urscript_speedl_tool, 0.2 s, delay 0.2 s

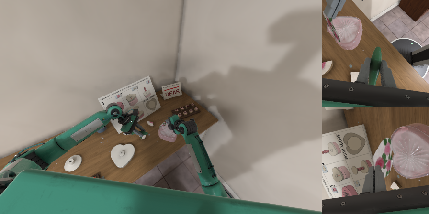R 47 632 441, -44 63 64, 36 78 -52, 1. L -112 600 339, 59 79 -14, -25 1 -97, 21. Base. Camera 780, 0 74 67, 100 0 0

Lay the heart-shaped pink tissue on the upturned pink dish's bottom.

speedl(in_tool([0.001, 0.065, -0.021, 0.00, 0.00, 0.00]), a=5) # right
rq_move(255) # right
speedl(in_tool([0.000, 0.000, 0.000, 0.00, 0.00, 0.00]), a=5) # left
rq_move(255) # left
set_base([0.000, 0.000, 0.00])
